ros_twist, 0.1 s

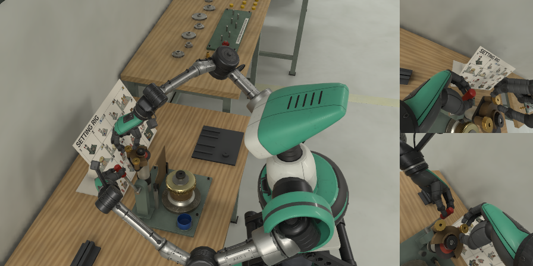R 582 -114 311, -1 -1 -100, 99 16 -1, 24, tips 15 27 124, 24 66 125, 6 67 125, -10 41 59, -22 39 53. L 611 -48 262, -40 -87 -29, -83 21 51, 16, tips 15 -31 124, 23 -62 125, 6 -62 125, -10 -43 56, -22 -42 51. Base. Camera 337 922 1321, 0 -74 -67, -100 -1 1

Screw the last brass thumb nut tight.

right_twist: {linear: {x: -0.003, y: 0.004, z: 0.008}, angular: {x: 0.01, y: 0.06, z: 1.96}}
right_gripper: {position: 0.025}
right_thumb: {thumb_x: 0.000, thumb_y: 0.000, thumb_z: 0.000}
right_index: {index_x: 0.000, index_y: 0.000, index_z: 0.000}
right_middle: {middle_x: 0.000, middle_y: 0.000, middle_z: 0.000}
right_ring: {ring_x: 0.000, ring_y: 0.000, ring_z: 0.000}
right_little: {little_x: 0.000, little_y: 0.000, little_z: 0.000}
left_twist: {linear: {x: 0.000, y: 0.000, z: 0.000}, angular: {x: 0.00, y: 0.00, z: 0.00}}
left_gripper: {position: 0.001}
left_thumb: {thumb_x: 0.000, thumb_y: 0.000, thumb_z: 0.000}
left_index: {index_x: 0.000, index_y: 0.000, index_z: 0.000}
left_middle: {middle_x: 0.000, middle_y: 0.000, middle_z: 0.000}
left_ring: {ring_x: 0.000, ring_y: 0.000, ring_z: 0.000}
left_little: {little_x: 0.000, little_y: 0.000, little_z: 0.000}
cmd_vel: {linear: {x: 0.000, y: 0.000}, angular: {z: 0.00}}
